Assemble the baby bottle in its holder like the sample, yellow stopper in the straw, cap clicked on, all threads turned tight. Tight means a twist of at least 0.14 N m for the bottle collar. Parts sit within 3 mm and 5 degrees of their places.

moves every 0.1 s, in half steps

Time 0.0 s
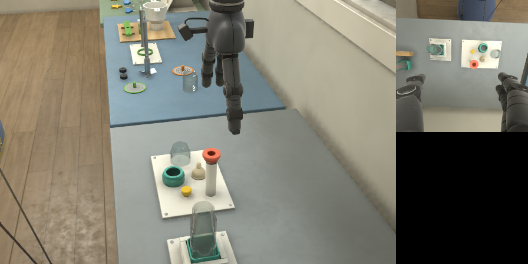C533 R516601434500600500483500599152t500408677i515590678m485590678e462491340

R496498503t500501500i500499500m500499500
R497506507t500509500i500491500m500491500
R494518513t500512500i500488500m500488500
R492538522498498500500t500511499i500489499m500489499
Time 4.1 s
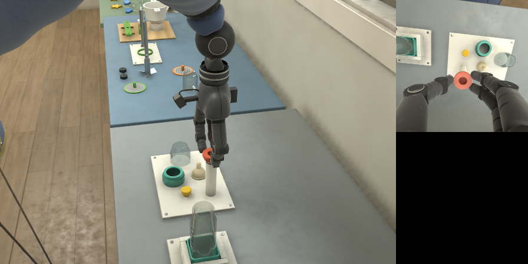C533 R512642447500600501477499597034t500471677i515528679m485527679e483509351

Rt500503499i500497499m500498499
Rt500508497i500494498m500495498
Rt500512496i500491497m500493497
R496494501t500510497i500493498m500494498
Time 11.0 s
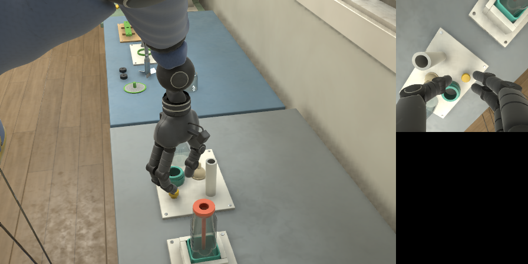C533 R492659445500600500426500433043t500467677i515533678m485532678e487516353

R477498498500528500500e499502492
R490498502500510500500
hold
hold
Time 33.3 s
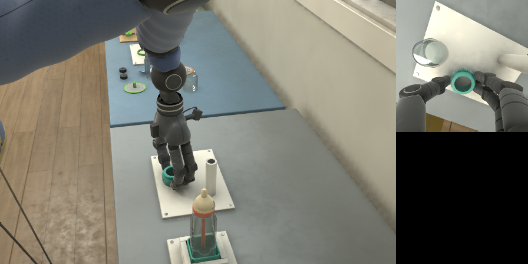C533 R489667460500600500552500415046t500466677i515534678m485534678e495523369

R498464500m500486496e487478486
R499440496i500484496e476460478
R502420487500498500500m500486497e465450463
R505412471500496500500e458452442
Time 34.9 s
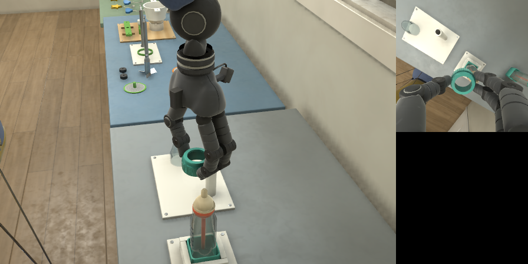C533 R504617407500600502565501424045t500466676i515534678m485534678e455503313

R518476430e466510457
R512502453
R503522483498498500500
R500520498
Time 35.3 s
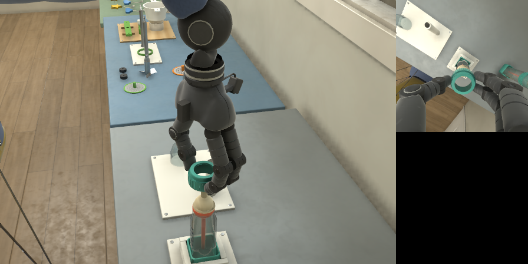C533 R506618398500600501566501425045t500466676i515534678m485534678e451506307

R498506502
R496498503498500498500
hold
R498500502
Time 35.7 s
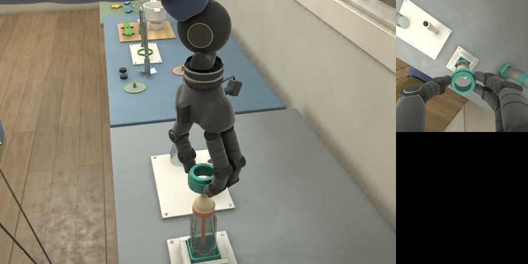C533 R506619398500600500566500425045t500466676i515534678m485534678e451506307

R499516504
R501536504
R501552504
R498558502e522526500
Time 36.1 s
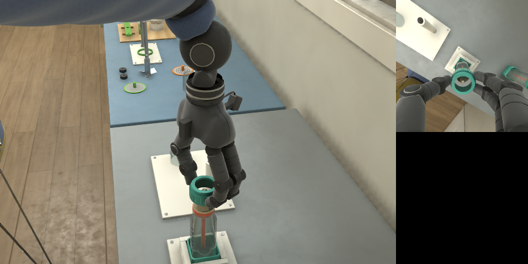C533 R507628399500600500566500425045t500466676i515534678m485534678e455509308

R496546503e516520501
R496530503e514520498
R496522501e513528492
R496520501e512532486
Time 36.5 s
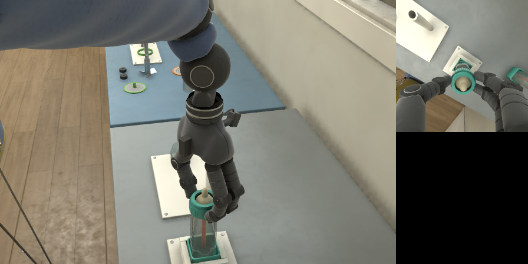C533 R506635399500600500566500425045t500466676i515534678m485534678e458512308

R498514500e510528490
R498502502
hold
hold
R498498502500524500500
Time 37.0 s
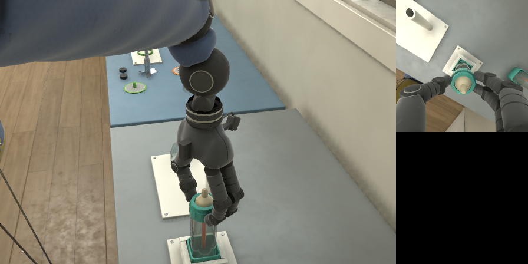C533 R506636399501600500566500425045t500466676i515534678m485534678e459515307

R498500502500552500500
R500500502500574500500e503512495
R500498502500588498500
R500498502500594498500
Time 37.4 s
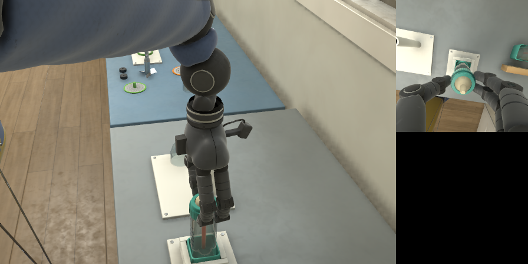C533 R507637399500600499531499405045t500466676i515534678m485534678e460517307

R500500502502596500500e505518491
R500500500502598500500
R500500500500598498500e503514491
R500498500500598498500
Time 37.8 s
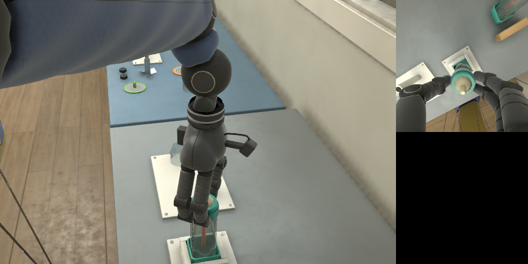C533 R507637399500600500460500408045t500466676i515534678m485534678e461519306

R500498500500598498500e501512492
R500500500502596498500
R498498500500594498500e500512488
R498498500500596500500
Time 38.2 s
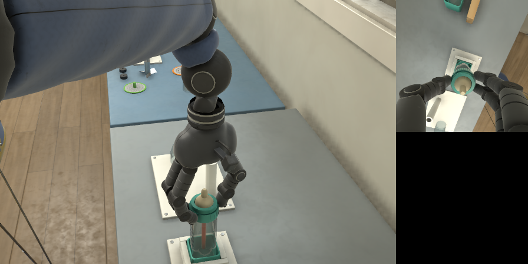C533 R507637398500600500406500465045t500466676i515534678m485534678e461521305

R498500500500596498500e500512490
R498498500500596498500
R498498500500594498500e500514490
R498500500500594498500
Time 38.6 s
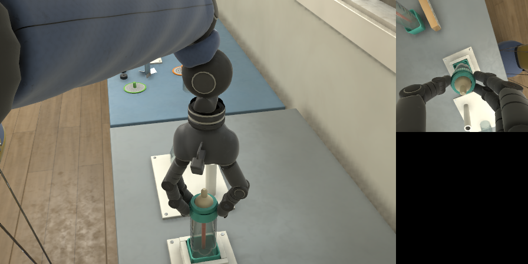C533 R507637398500600500406500534045t500466676i515534678m485534678e462523304

R496498501500596498500e498512490
R496498501500596498500
R496500501500596498500e501512492
R496500501500596498500
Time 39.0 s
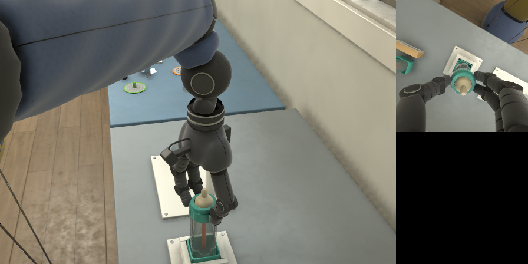C533 R507637398500600500443500582045t500466676i515534678m485534678e462525302

R496498501500596498500e501510496
R496498503500594498500
R496500503500594500500e502508498
R496500503498596500500
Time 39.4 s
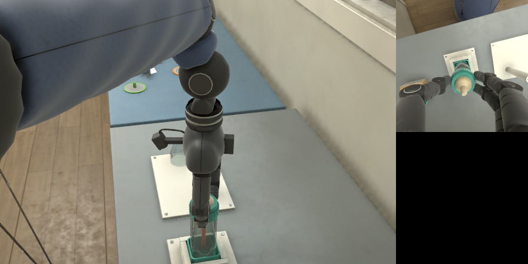C533 R506637398501600500519500598045t500466676i515534678m485534678e462527302

R494498503498596500500
R494500503500596498500e503514495
R496500503500594498500
R497498505500582500500e497488505
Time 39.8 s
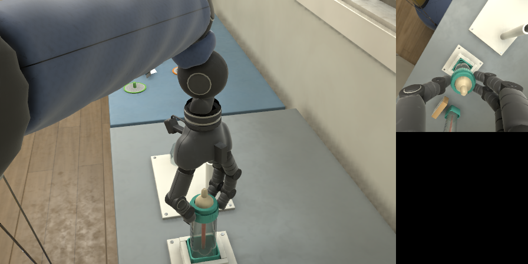C533 R506637398501600500573499568045t500466676i515534678m485534678e463529301

R499500504500566500500e492472510
R498498502500540500500
R496498503500516500500
hold
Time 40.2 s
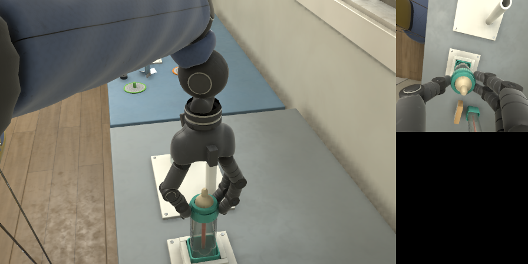C533 R506637398501600500594499533045t500466676i515534678m485534678e462525303

hold
R498498502500498500500t500512497i500490498m500490498
R498498502500494500500t500503500i500498500m500498500
R498500502500492500500t500499500i500501500m500501500
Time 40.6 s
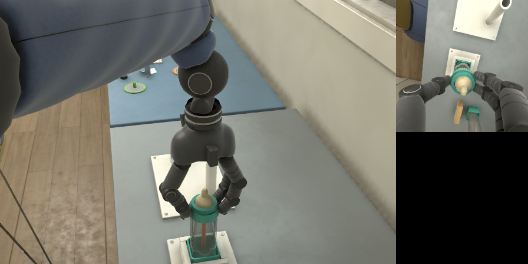C533 R506637398501600500594499535046t500465677i515534678m485534678e462525303

R496500501500488500500t500498500i500502500m500503500
R496498501498470500500t500497500i500504500m500504500
R498498500498450500500t500497500i500504500m500504500e498496500
R498498502500428500500
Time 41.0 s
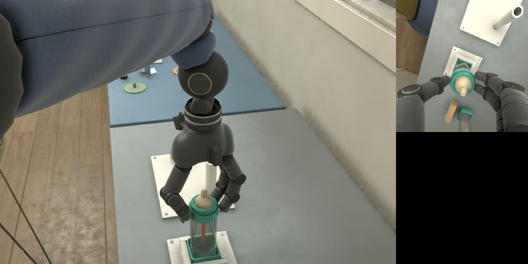C533 R506637398501600499584500554053t500462677i515538678m485538678e462524303

R498496500500410502500t500498500m500501500e495496497
R498496500500404502500t500498500
R500496500500404500500e496494501
R500498500500404500500
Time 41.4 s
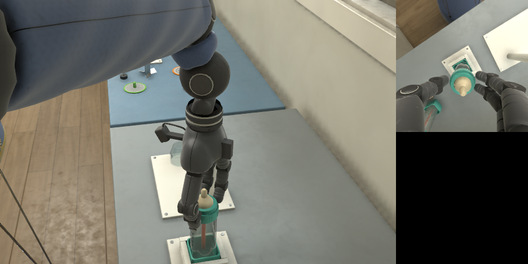C533 R506637398500600500531500595057t500460677i515539678m485539678e461523304

R500496500500404500500e496494501
R498498502500404500500
R498496502500404500500e498494502
R500498502498404500500
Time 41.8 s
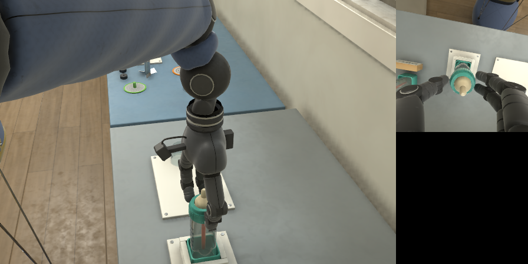C533 R507637398500600500461500592057t500459677i515539678m485539678e461521304

R500496502500404500500e496494501
R501498504500404500500
R498496502500404500500e496494503
R498496502500404500500
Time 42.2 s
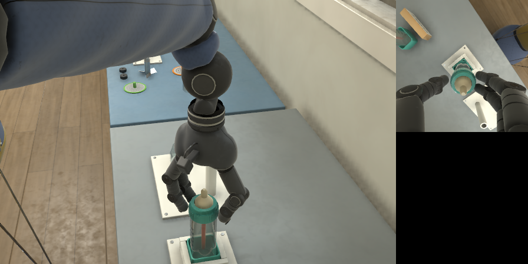C533 R507637398500600500410500544057t500459677i515539678m485539678e460519306

R499496504500404500500e498492502
R499498504500404500500
R499498504500404500500e499492504
R498498502500404500500
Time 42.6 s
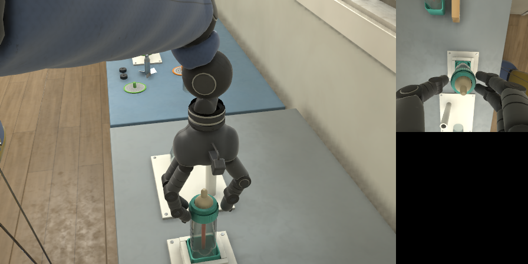C533 R507637398500600500401500483057t500459677i515539678m485539678e460516307

R498496502500404500500e496492503
R497496505500404500500
R497496505500404500500e497492505
R496498503500404500500
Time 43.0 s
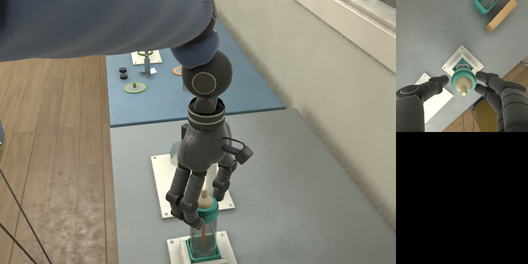C533 R507637399500600500443500418057t500459677i515539678m485539678e459514308

R494498503500404500500e496494503
R494498503500404500500
R496496503500404500500e496492503
R496496503500404500500
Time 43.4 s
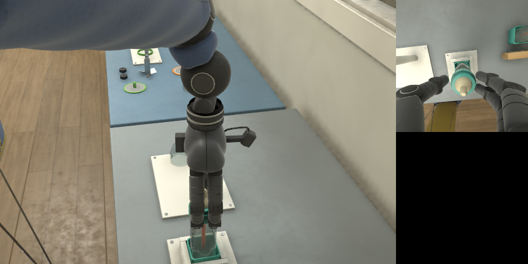C533 R507637399500600500511500401057t500459677i515539678m485539678e458511309

R496496501500418500500e503514491
R496498501500436500500e507530485
R496500501500462500500
hold
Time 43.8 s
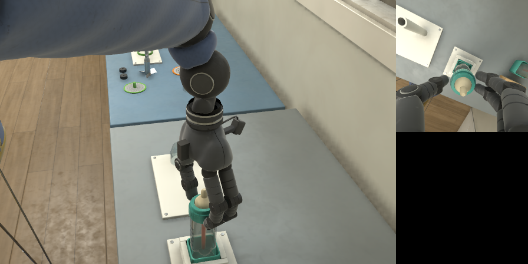C533 R507637399501600500556500417057t500459677i515539678m485539678e459514308

R496496503
hold
Rt500503500i500498500m500498500
Rt500505500i500495500m500495500
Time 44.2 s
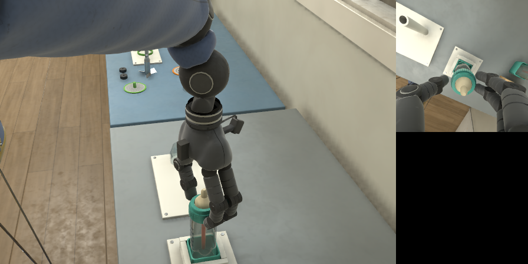C533 R506637399501600500557500418056t500460677i515539678m485539678e459514308

Rt500505500
Rt500505500i500495500m500495500
Rt500505500i500495500m500500501
Rt500501500i500499500m500499500
Rt500506498i500496499m500495499
Rt500512496i500490497m500489497
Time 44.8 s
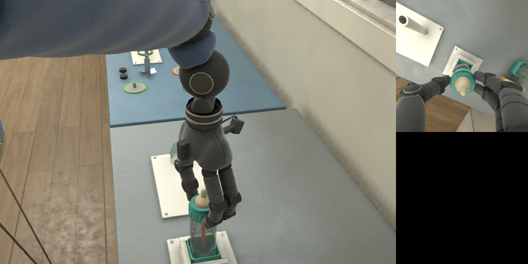C533 R506637399501600500556500417048t500465677i515534678m485536678e459514308

Rt500518494i500486496m500485496
R498496502500518500500
R498496502500544500500t500517495i500486497m500485497
R500498502500570500500
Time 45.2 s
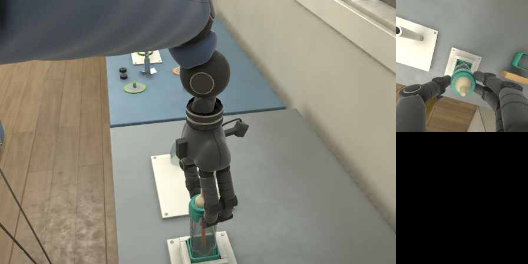C533 R507637399500600500537500407045t500466676i515533678m485534678e459515308

R500498502500588500500e505514493
R500496502500598498500
R500496502500600498500e503514491
R498498500500600498500
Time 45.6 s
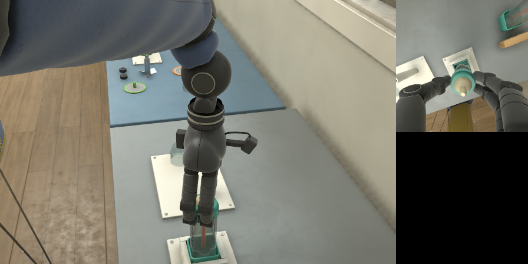C533 R507637399500600499476499403045t500466676i515533678m485534678e460517307

R498498500500600500500e502516489
R498498500502600500500
R500496500502600498500e500516490
R500496500500598498500
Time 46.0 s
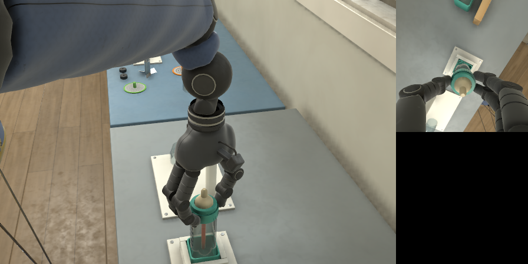C533 R507637398500600500412500453045t500466676i515533678m485534678e461520305

R498496500500596498500e501512492
R498498500500596498500
R498498500500596498500e500514490
R498498500500594500500
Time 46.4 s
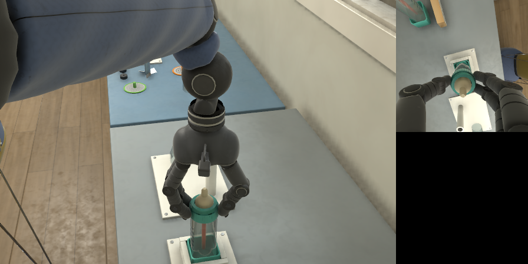C533 R507638398500600499401500513045t500466676i515533678m485534678e461521305

R496496501500594498500e500512490
R496498501500596498500
R496498501500596498500e498512490
R496498501500592498500
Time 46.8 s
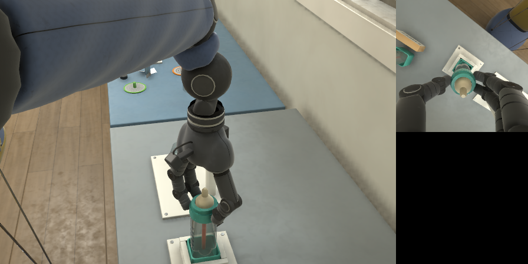C533 R507638398500600500439500579045t500466676i515533678m485534678e462524303

R496498501500584498500e501510494
R496498501500572500500
R496498503500558500500
R496496503500546498500
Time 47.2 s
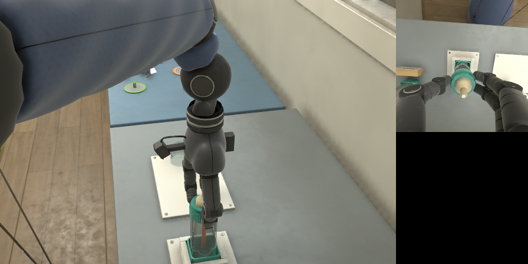C533 R507638398500600500485500599045t500466676i515533678m485534678e462525303

R496496501500536498500e498502500
R496498501500530500500
R498496502498530500500
R498498502498530500500
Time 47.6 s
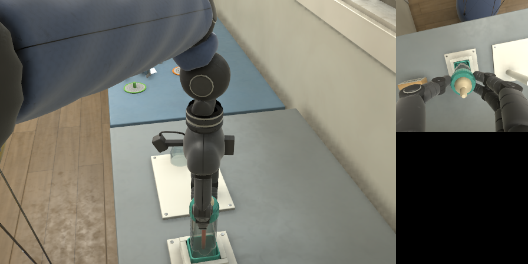C533 R506638398500600500506500600045t500466676i515533678m485534678e462525303

R496498503500528500500
R496496501500528498500
R496496501500530498500
R498496502500530500500e500502500
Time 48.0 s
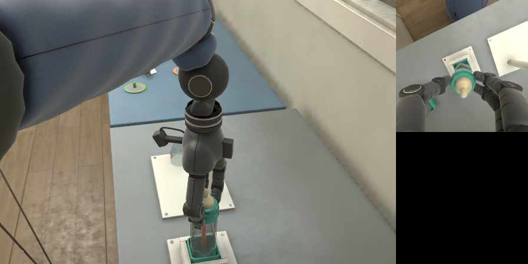C533 R506638398501600500527500596045t500466676i515533678m485534678e462527302

R498498502500530500500
R496498503498530500500
R496496503498530500500
R498496502500526500500
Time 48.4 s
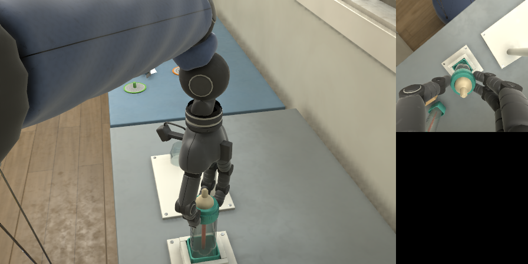C533 R506638398500600500547500588045t500466676i515533678m485534678e463527302

R498498502500518500500
R496496501500496500500
hold
hold
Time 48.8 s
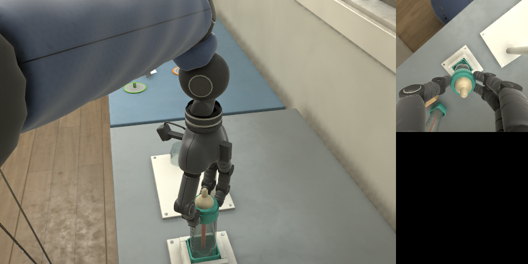C533 R506638398500600500550500587045t500466676i515533678m485534678e462527302

R498498502
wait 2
R498496502t500513497i500490498m500489497
Rt500504499i500496499m500496499
Rt500499500i500501500m500501500
R496492501t500498500i500502500m500502500
R496476503t500497500i500503500m500503500e492488499
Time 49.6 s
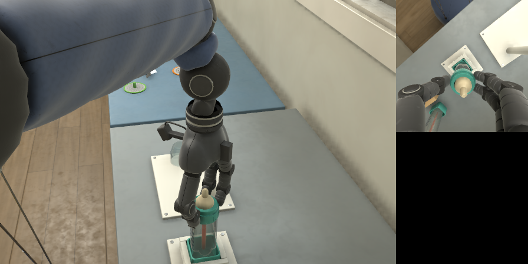C533 R506637398500600500550500587049t500464676i515535678m485536678e462527302

R497456507t500497500i500504500m500504500e483462509
R496434521t500491500i500509500m500508500e480438524
R493426540e490442534
R487452567498502500500e517460550
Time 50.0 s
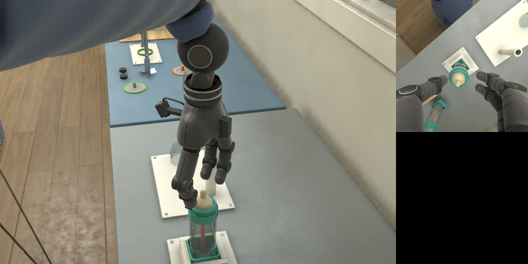C533 R506628400500600500550500587060t500458676i515541678m485541678e459516307

R485490592e542478568
R483518604e554488578
R483530604e558498577
R482534605502502500500e558504577
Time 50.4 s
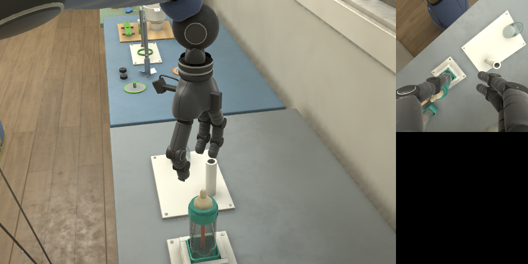C533 R503627420500600499550501586067t500454676i515544678m485544678e470511324

R481536603e557508582
R481536603e553512584
R482534605e552514588
R482534605e548518591
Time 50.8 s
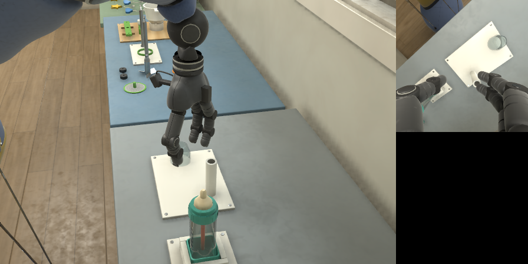C533 R499636444500600499551501586067t500454676i515544678m485544678e481512345

R482536605502502500500e546520591
R481536603e543522594
R483534602e544536590
R482534598e543544586
